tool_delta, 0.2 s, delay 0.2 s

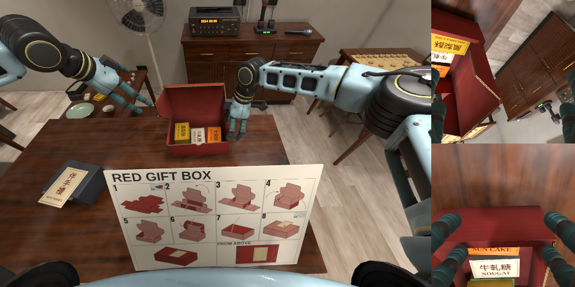R 61 456 421, -17 99 -1, 5 0 -100, 74, tips 18 -45 131, 19 45 131, -19 45 131, -19 -44 131. L -248 295 424, 26 79 56, -58 -34 74, 112, tips 19 66 131, 19 -66 131, -19 -66 131, -19 66 131. Base. Head 0 53. Camera 544, 0 80 61, 100 0 0

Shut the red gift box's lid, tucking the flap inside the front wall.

R502499509500502499501t500500500i500500500m500497501r500501500 L555544530523510470500t500499500i500500500r500500501 B500500500 E500500
